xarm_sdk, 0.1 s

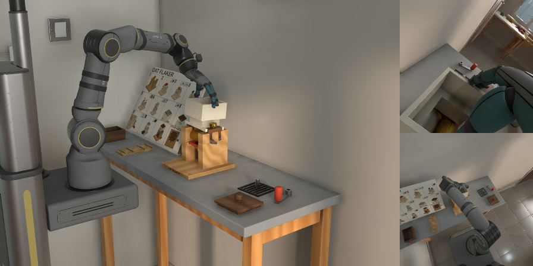R 477 -26 227, 18 0 -98, 2 -100 0, 81, tips 12 -17 100, 18 93 102, 3 93 103. Base. Camera -492 -1412 610, 54 79 -28, 83 -56 -1
arm.set_servo_cartesian([476.5, -26.2, 226.9, 179.7, -10.1, 1.1])
arm.set_gripper_position(850)
arm.move_thumb(12.4, -17.4, 100.3)
arm.move_index(17.7, 93.0, 102.5)
arm.move_middle(3.5, 92.6, 103.3)
base.move(0.0, 0.0, 0.0)

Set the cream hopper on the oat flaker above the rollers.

arm.set_servo_cartesian([473.1, -23.9, 223.0, 178.0, -12.4, 1.4])
arm.move_thumb(12.6, 6.5, 106.9)
arm.move_index(16.9, 77.1, 106.9)
arm.move_middle(3.3, 86.4, 104.4)
base.move(0.1, -0.1, 0.0)
